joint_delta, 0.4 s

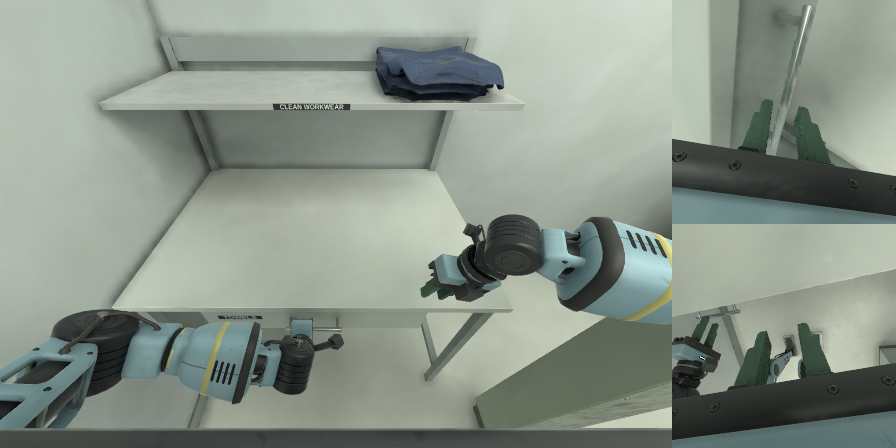R joints 86 60 -85 122 74 -68 63, 422 -215 945, 18 25 -95, 1 -97 -26, 31. L joints 67 25 -106 103 6 -76 13, 419 79 748, 63 -1 -78, -78 0 -63, 26. Torso joints 487. Base. Head 0 43. Camera 136 0 1416, 73 0 -68, 0 -100 0

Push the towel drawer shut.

L525543499626524423504509 B500500500
